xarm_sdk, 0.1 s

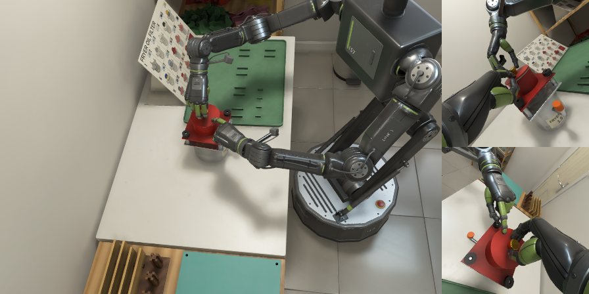R 615 -143 991, 0 0 -100, 55 84 0, 22, tips 15 31 124, 24 67 125, 6 68 125, -9 40 65, -21 39 59. L 594 -48 937, 22 -54 -81, -31 75 -58, 0, tips 33 -78 95, 29 -110 121, 5 -40 64, -10 -38 58, -22 -37 55. Base. Camera 823 773 2087, -15 -55 -82, -92 38 -9
right.set_servo_cartesian([614.5, -142.7, 990.8, -179.7, -0.1, 147.0])
right.set_gripper_position(195)
right.move_thumb(15.3, 30.8, 123.7)
right.move_index(23.6, 67.2, 125.0)
right.move_middle(6.3, 68.4, 124.6)
right.move_ring(-9.5, 40.4, 64.9)
right.move_little(-21.2, 39.4, 59.0)
left.set_servo_cartesian([594.1, -47.6, 936.6, -144.5, 0.0, -157.9])
left.set_gripper_position(0)
left.move_thumb(32.7, -78.1, 94.6)
left.move_index(28.7, -110.5, 121.1)
left.move_middle(5.5, -40.0, 63.6)
left.move_ring(-9.8, -38.0, 58.4)
left.move_little(-22.3, -37.4, 54.7)
base.move(0.0, 0.0, 0.0)

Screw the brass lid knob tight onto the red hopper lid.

right.set_servo_cartesian([613.2, -141.5, 990.3, -179.6, -0.1, 123.9])
right.set_gripper_position(40)
right.move_thumb(17.6, 54.1, 114.7)
right.move_index(21.8, 56.4, 122.1)
right.move_middle(5.4, 57.5, 120.7)
right.move_ring(-9.5, 40.5, 62.5)
right.move_little(-20.5, 39.2, 56.2)
left.set_servo_cartesian([593.6, -47.5, 933.6, -145.2, 0.1, -157.9])
left.move_thumb(32.7, -78.0, 94.6)
left.move_index(28.1, -104.6, 122.9)
left.move_middle(5.4, -40.0, 63.5)
left.move_ring(-9.8, -38.1, 58.2)
left.move_little(-22.0, -37.6, 55.0)
base.move(0.0, 0.1, 0.0)
